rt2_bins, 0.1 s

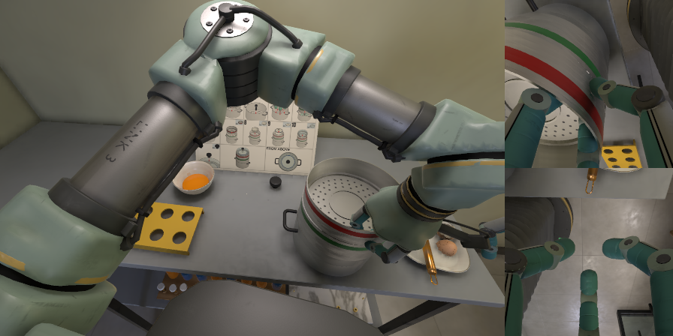R 349 -346 217, 0 0 -100, -36 -93 0, 30, tips 0 -23 146, 20 12 146, -20 12 146. L 354 -143 189, 17 5 -98, -94 -28 -18, 0, tips 0 8 146, 5 -4 145, -5 -5 146. Base. Head 14 44. Camera 105 16 571, 69 17 -70, 24 -97 0

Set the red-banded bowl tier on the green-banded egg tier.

0 128 128 128 128 128 128 200 128 128 128 128 128 128 128 128 128 128 129 127 128 128 128 240 128 142 138 142 120 144 114 118 142 128 128 128 128 128
